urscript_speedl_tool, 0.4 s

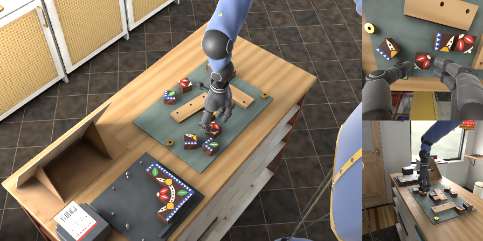R 132 1112 854, 0 100 0, 67 0 74, 53, tips 0 -38 177, 15 37 178, -15 37 178. Base. Camera 1189, 1 79 61, 100 -1 0

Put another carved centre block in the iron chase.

speedl(in_tool([-0.002, 0.003, 0.073, 0.01, 0.01, -0.02]), a=5)
rq_move(166)
set_thumb([0.000, 0.000, 0.000])
set_index([0.000, 0.000, 0.000])
set_middle([0.000, 0.000, 0.000])
set_base([0.000, 0.000, 0.000])
